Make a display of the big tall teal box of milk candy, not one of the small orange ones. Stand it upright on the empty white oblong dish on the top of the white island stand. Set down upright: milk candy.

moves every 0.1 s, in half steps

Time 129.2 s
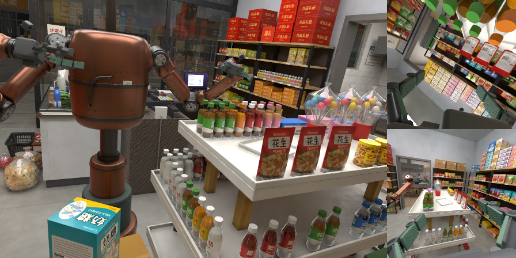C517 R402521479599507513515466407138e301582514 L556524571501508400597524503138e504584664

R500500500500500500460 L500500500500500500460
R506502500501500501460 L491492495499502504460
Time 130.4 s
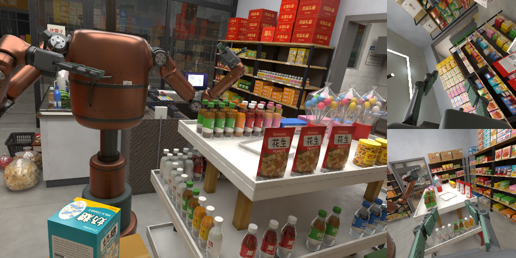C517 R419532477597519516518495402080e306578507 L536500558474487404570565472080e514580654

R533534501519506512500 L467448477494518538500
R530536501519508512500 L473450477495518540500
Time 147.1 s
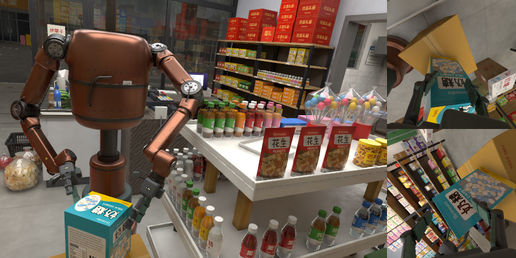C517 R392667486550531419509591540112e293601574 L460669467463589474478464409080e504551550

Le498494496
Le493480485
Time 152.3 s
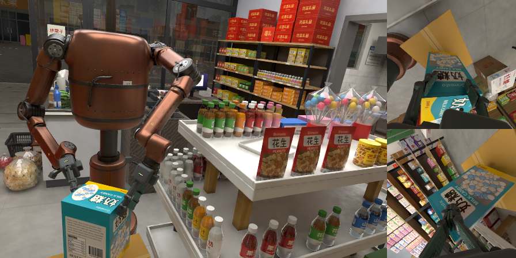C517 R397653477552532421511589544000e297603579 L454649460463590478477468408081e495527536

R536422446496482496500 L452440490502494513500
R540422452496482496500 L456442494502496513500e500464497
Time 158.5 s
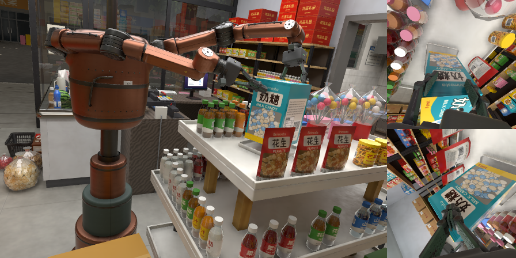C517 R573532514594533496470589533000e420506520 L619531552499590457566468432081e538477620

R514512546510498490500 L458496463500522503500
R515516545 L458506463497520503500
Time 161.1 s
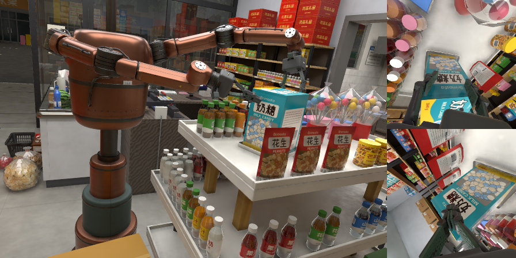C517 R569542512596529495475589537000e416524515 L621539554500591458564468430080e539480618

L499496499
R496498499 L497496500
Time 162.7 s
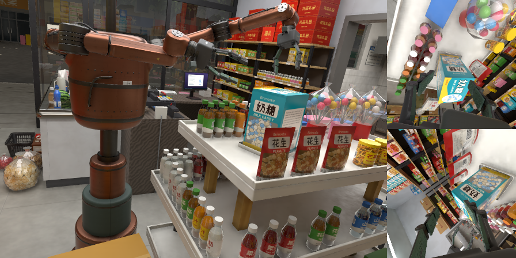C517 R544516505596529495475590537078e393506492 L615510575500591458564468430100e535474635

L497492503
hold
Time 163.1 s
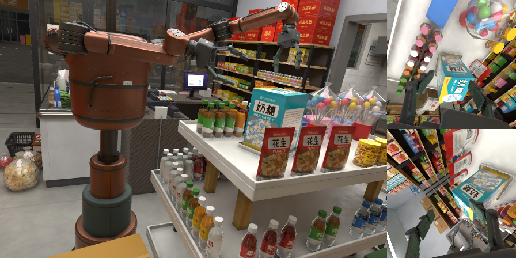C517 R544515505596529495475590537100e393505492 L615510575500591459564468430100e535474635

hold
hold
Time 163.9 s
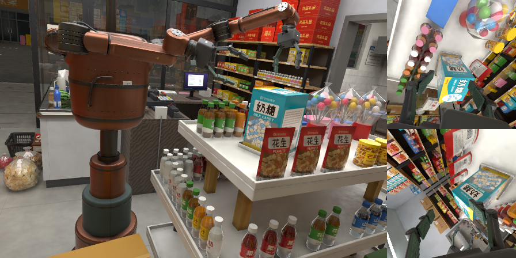C517 R544515505596529495475590537100e393505492 L615510576500591459564468430100e535474635

done
